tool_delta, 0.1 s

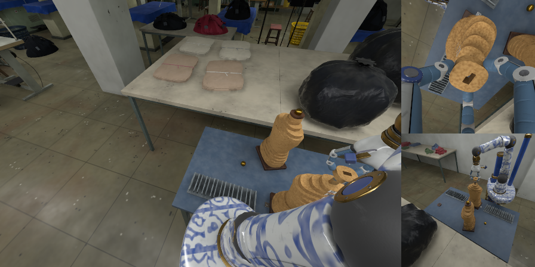R 418 403 199, 0 100 0, 31 0 95, 48, tips 0 -31 146, 29 16 146, -29 16 146. Base. Head -7 49. Camera 808, 0 75 66, 100 0 0

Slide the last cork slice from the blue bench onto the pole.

R499500502501499500485t500519492i476488490m525487490 B500500500 E500500
